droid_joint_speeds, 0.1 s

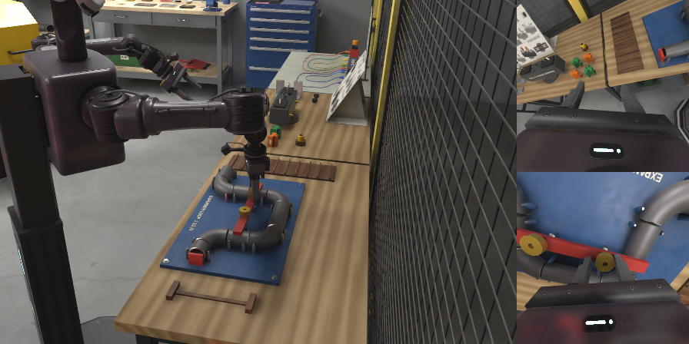R joints 97 39 -110 97 -74 4 172, 492 -188 76, 0 0 -100, 42 91 0, 42. L joints 72 90 -70 113 -42 6 -128, 555 333 238, 66 -39 -64, -73 -54 -42, 67. Torso joints 743. Base. Camera -246 -1292 818, 50 74 -45, 83 -55 2

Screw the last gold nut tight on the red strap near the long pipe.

[0.00, -0.01, 0.00, -0.01, -0.01, 0.01, 0.01, 0.56, 0.00, 0.00, 0.00, 0.00, 0.00, 0.00, 0.00, 0.39, 0.000, 0.000, 0.000, 0.00]
